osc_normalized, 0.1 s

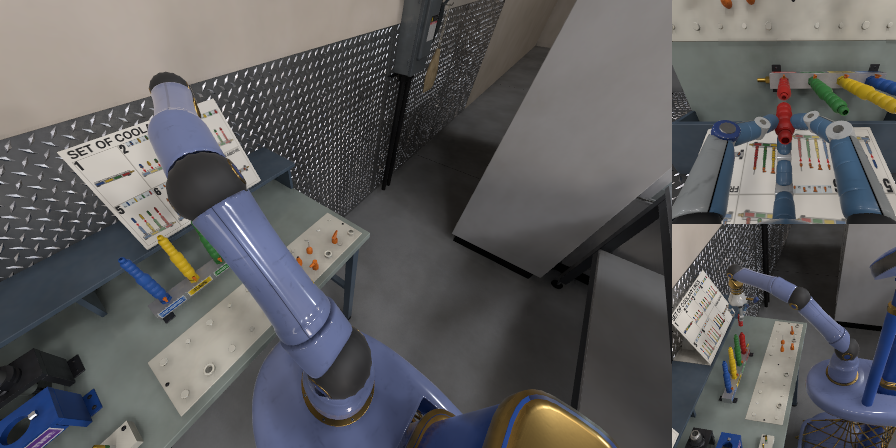R 595 -111 286, 0 0 -100, 50 87 0, 16, tips 0 -15 145, 15 9 146, -13 8 145. Base. Camera -9 90 730, 43 -52 -74, -77 -64 0

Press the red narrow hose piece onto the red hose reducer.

[0.004, -0.003, -0.051, 0.020, 0.000, 0.000, 0.79, 0.000, 0.000, 0.000, 0.000, 0.000, 0.000, -0.004, 0.008, 0.000, 0.000, 0.000, 0.000]
